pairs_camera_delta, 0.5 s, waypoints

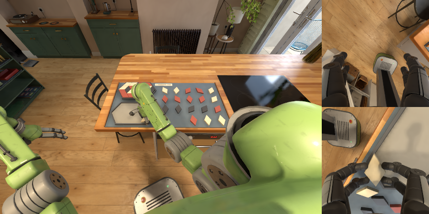R -94 77 769, 0 61 79, -57 -65 50, 27, tips 19 -22 131, 18 20 130, -18 20 131, -18 -22 131. L -545 180 561, 0 61 80, 75 -53 40, 126, tips 18 74 147, 18 -74 147, -18 -74 147, -18 74 147. Base. Head -25 53. Camera 710, 0 -61 -80

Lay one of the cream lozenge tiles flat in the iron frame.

R: position x=-9 y=+4 z=+5 rotation rx=-0.1 ry=+2.9 rz=+4.0 grip=-15 thumb thumb_x=+0 thumb_y=+5 thumb_z=-2 index index_x=+0 index_y=-8 index_z=-4 middle middle_x=+0 middle_y=-8 middle_z=-4 ring ring_x=+0 ring_y=+9 ring_z=-4 | L: position x=+0 y=+0 z=+0 rotation rx=+0.0 ry=+0.0 rz=+0.0 | base forward=+0 left=+0 turn_left=+0.0
